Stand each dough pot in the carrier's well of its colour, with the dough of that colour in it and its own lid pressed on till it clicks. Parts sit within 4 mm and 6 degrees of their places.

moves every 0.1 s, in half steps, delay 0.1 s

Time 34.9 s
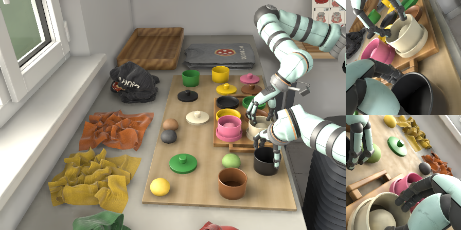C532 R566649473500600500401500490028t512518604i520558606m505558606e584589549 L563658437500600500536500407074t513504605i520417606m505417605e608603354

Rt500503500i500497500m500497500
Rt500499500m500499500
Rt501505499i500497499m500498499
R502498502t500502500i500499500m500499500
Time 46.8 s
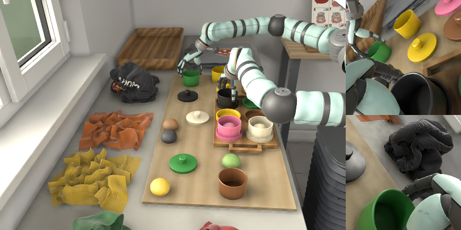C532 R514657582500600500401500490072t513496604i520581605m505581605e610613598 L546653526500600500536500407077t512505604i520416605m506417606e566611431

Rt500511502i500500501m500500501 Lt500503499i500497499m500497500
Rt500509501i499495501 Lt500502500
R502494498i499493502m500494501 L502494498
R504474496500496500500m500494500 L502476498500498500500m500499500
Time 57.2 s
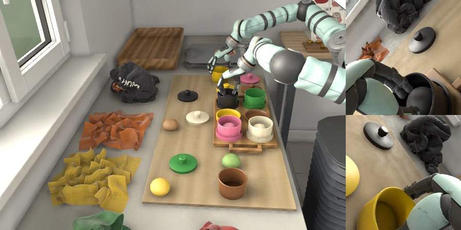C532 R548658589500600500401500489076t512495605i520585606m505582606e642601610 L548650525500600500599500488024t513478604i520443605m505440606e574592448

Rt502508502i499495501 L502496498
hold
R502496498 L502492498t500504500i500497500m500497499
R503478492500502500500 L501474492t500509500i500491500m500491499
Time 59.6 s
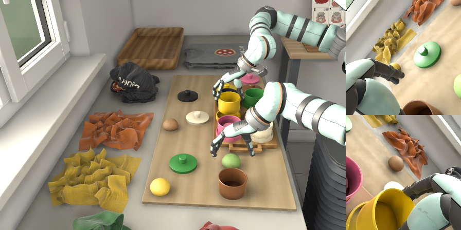C532 R544645501500600501401500511076t512494605i520584606m505582606e589596571 L535643421500600501599500488081t512511603i520411604m505411605e602593360

L498530466
L500518486
Rt502509502m500499500 L500504498
hold
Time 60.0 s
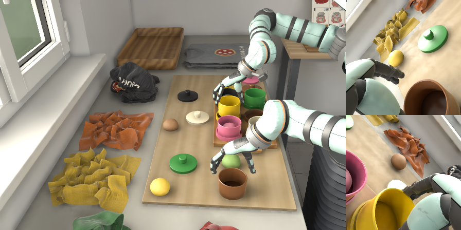C532 R544647501500600500401500512076t512494605i520584606m505582606e588598570 L534649414500600500599500488081t512511603i520411604m505411605e608595356

hold
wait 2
R502496504 L502496504
R503496506 L503496506
hold
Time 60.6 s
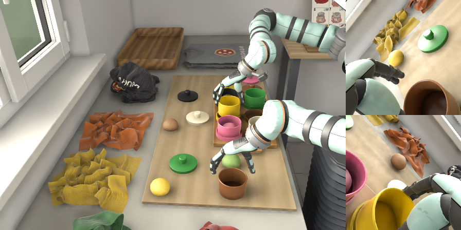C532 R544647501500600500401500512076t513495605i520584606m505582606e588598571 L534649414500600500599500488081t512511603i520411604m505411605e607595356

hold
hold
R502508502 L502512504
R500518504t500506501i500497501 L503530506t500493501i500503501m500503500e489500505
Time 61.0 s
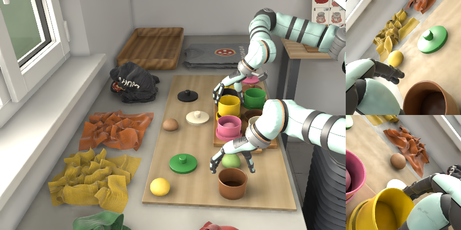C532 R544647501500600500401500512076t513495605i520584606m505582606e589598571 L534649415500600500599500488081t512511603i520411604m505411605e607595356

R500522504t500502500i500499500 L502536504t500491501i500508501m500508500e487506506
R502522502t500499500i500501500m500501500 L502530502i500512501m500512500
R502514502t500499500i500501500m500502500 L504518502t500494500i500504500m500506500
Rt500498500i500502500m500503500 L504508502t500497501i500499500m500499500
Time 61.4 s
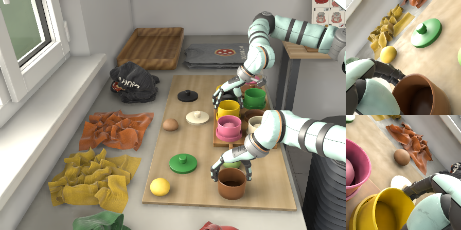C532 R544653502500600500401500512077t513493604i520584606m505582606e588602571 L534657415500600500599500488073t512504604i520419605m505418605e605596357

R502498502 Lt500493501i500500501m500501500
Lt501489501i499505501m500504500
R502498500 Lt501489501i499507501m500505500
R502494500 L502494502t501489501m500506500
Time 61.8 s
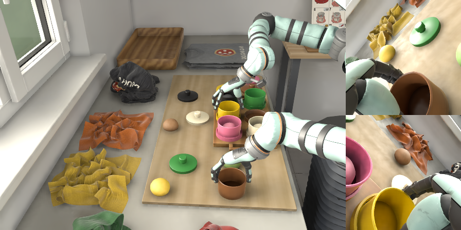C532 R544653502500600500401500512080t513492604i520585606m505584606e588602571 L534658415500600500599500488072t512502604i520417605m505417605e605596357

R502478502 L505474507
R496460500t500505501i500503499m500498500 L510452521500502500500
R468458498500496500500t500510501m500492500 L521440546500504500500
R435468493500490500500t500508501i500503499m500500499 L532438571500506500500
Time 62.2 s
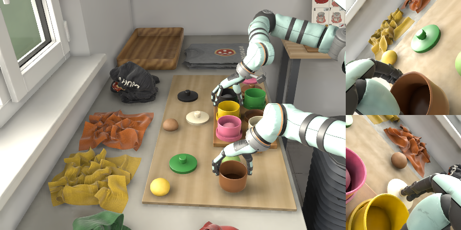C532 R542648501500600500401500511078t513494605i520585606m505584606e588600571 L535651418500600500599500487072t513502604i520417605m505418605e605595357

R414480492500490500500i500498500m500499500 L536444586500506500500
R409492492500490500500t500499499i501500500m500498500 L537450590500506500500
R409498492498488502500t500501499i500495499m500495500 L539454592500508500500e451474548
R408500490498488502500t500502499i500493499m500495500 L543458596500508500500e450468556
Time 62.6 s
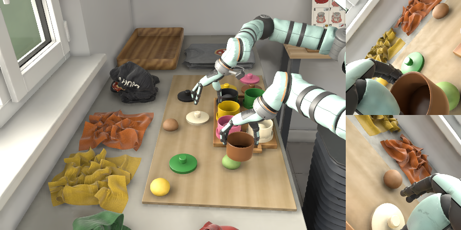C532 R523645499501600500400501503069t513500605i520583606m505580605e585603565 L543640437500600500598500482072t513502604i520417605m505418605e598591363

R410504490500490502500t500504500m500495500 L544462598500506500500e447468567
R410510490500490504500t500504500i500503500m500498500 L544468598500506500500e448470572
R413516492498490504500t500509500i500502500m500495499 L542474598500506500500e453468578
R423522493498490504500t500501500i501500500m500499500 L544478598502508500500
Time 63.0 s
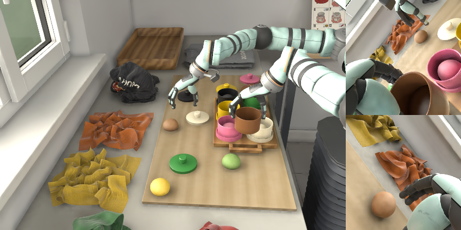C532 R502646497501600500400501495061t513504604i520579606m505575605e580608551 L552633459499600499597500478072t513502604i520417605m505418605e587583377

R449528496500492502500t500503500i500495500m500498500 L544486600502508500500
R474526499t500497500i500495499m500500501 L544492600500506500500
R490516501i500496500 L544504600500506500500
R500504502500500504500 L544520598502508500500
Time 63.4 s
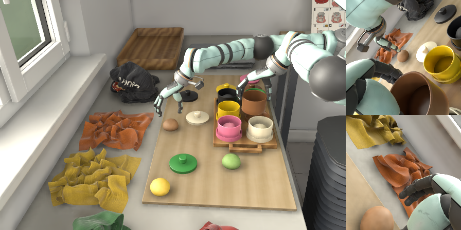C532 R492652496501600500400501490055t513506604i520574605m505573605e579612537 L561631480500600499596500473072t513502604i520417605m505418605e579576398

L538544582502508500500
L527562563502506500500
L516562536502504500500
L507550511502504500500
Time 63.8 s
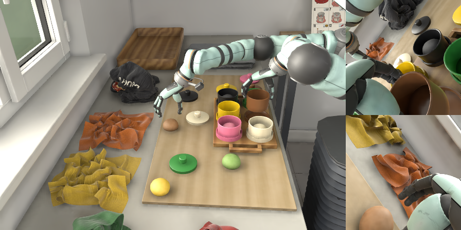C532 R491653496500600500400500490056t513505604i520573606m505573606e579613537 L568642497500600499595500468072t513502604i520417605m505418605e574577418

L504526500
hold
hold
R506496501
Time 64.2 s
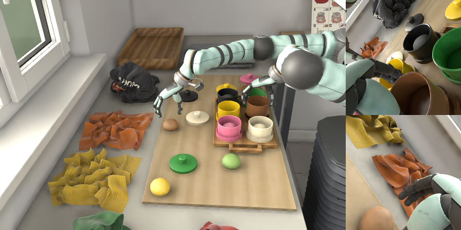C532 R491653496500600500400500490056t513505604i520573606m505573606e579613537 L569647498500600500594500467072t513502604i520417605m505418605e572581421

hold
hold
Lt499490501
hold
R506496499 L502498500
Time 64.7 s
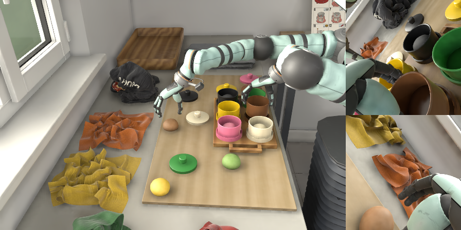C532 R491653496500600500400500490056t513505604i520573606m505573606e579613537 L569647498500600500594500467072t513502604i520417605m505418605e572581421

R506494497 L502498498
hold
hold
hold
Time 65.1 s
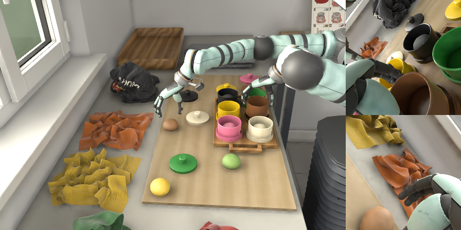C532 R492653495500600500400500490056t513505604i520573606m505573606e579613537 L569648497500600500594500467072t512502604i520417605m505418605e572582421

R504516502 L502508502
R504534502 L504518502t501492501i500504501m500504501
R504538502 L504522502t500497500i500501500m500501500
R504534502t500503500i500499500m500497500 L502520500t500501500i500499500m500499500
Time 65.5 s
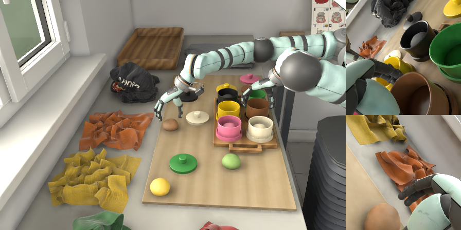C532 R492658495500600500400500490056t513505604i520573606m505573606e579615537 L569651498500600500594500467072t512502604i520417605m505418605e572583421

R506520501t500509500i500493500m500491500 L502512500t500501500i500499500m500499500
R506506501t500512500i500489500m500488500 L504504500t500502500i500498500m500498500
R504498502t500511500i500489500m500495500 Lt500502500i500498500m500497500
R504498502t500501500i500501500m500499499 L502498500t500506499i500495499m500495500
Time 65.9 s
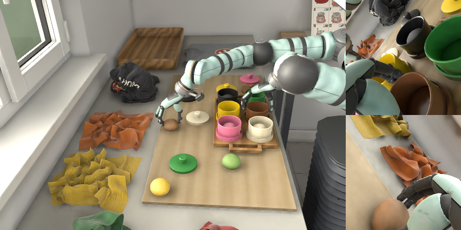C532 R492662496500600500400500490044t513510605i520568606m505567606e579618538 L569653498500600500594500467077t512505604i520415605m505416605e571585422

Rt500506499i499501499m500498498 Lm500496500
Ri499500499m500497498 L502494500t501503500i500499500
Rt500507499i499497499m500496499 L500474498
Rt500507500m500495500 L493456493t501493501i500505501m500503500
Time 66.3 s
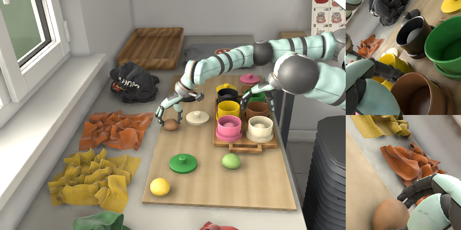C532 R492662496500600500400500490044t513511604i520568605m505567605e579618537 L569653498500600500594500467081t512510603i520411604m505412605e571585422

L470454469500496500500t500487501i500510501m500509500
Ri500497500 L445460446500494500500t500486500i500512500m500512500
L432470433500494500500t500495500i500510500m500512500
L427480430t500496500i500504500m500505500
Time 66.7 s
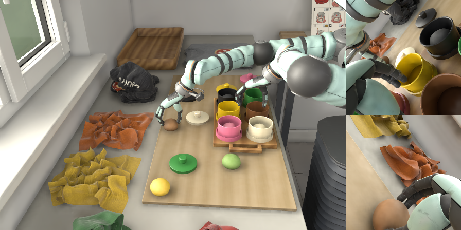C532 R492662496500600500400500490042t513512605i520568605m505566606e579618537 L560644489500600500595500470063t513497604i520423605m505421605e573582412

L427488430498494500500t500497500m500501500
R506494499 L427490430t500492500i500502500m500501500
R508476501 L427492430500494502500t500498500i500501500
R516452502500502500500t500507499i500497500m500495499 L427494428500494502500t500495500i500503500m500504500
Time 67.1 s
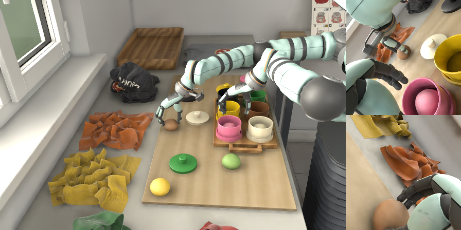C532 R492662496500600500400500490042t513512605i520567605m505566606e579618538 L543641474500600500596500473055t513493604i520426606m505425605e575586395

R542438501500504500500 L429494430500494502500t500503500i500501500m500501500
R567434502500506500500e505464562 L430496432500494502500
R583438504500508500500 L428498432498494500500i500499500
R595450505500508498500 L427500430498494500500
